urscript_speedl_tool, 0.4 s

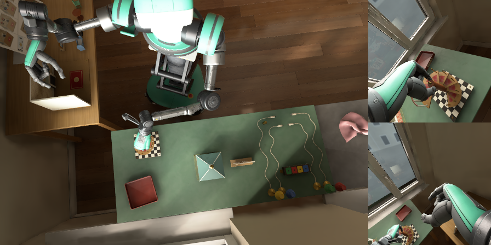R -470 706 286, 45 67 -59, -79 -1 -62, 28, tips 15 17 125, 15 76 125, 6 44 74, -10 40 66, -21 39 60. L -227 1111 91, -2 100 0, 33 1 94, 7, tips 15 -31 124, 16 -62 125, 7 -45 62, -10 -43 56, -22 -42 51. Base. Camera 2022, 0 98 18, 100 0 0

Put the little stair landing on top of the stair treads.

speedl(in_tool([0.000, 0.000, 0.000, 0.00, 0.00, 0.00]), a=5) # right
rq_move(182) # right
set_thumb([0.000, 0.000, 0.000]) # right
set_index([0.000, 0.000, 0.000]) # right
set_middle([0.000, 0.000, 0.000]) # right
set_ring([0.000, 0.000, 0.000]) # right
set_little([0.000, 0.000, 0.000]) # right
speedl(in_tool([0.000, 0.000, 0.000, 0.00, 0.00, 0.00]), a=5) # left
rq_move(224) # left
set_thumb([0.000, 0.024, 0.003]) # left
set_index([-0.003, -0.024, 0.005]) # left
set_middle([0.000, 0.000, 0.000]) # left
set_ring([0.000, 0.000, 0.000]) # left
set_little([0.000, 0.000, 0.000]) # left
set_base([0.000, 0.000, 0.000])
